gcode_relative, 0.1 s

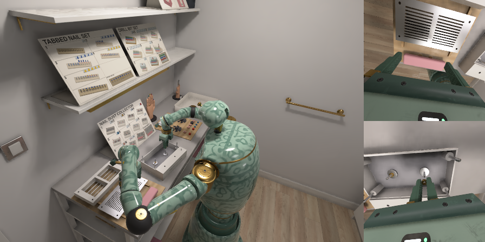R 462 -86 90, 0 1 -100, 1 -100 -1, 13. L 434 324 154, 0 1 -100, -1 -100 -1, 110. Base. Camera -11 819 971, 31 -78 -55, -91 -42 7

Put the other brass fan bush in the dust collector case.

T1 G91 G1 X0.6 Y-0.4 Z-5.6 A0.0 B0.0 C0.0 S0.0
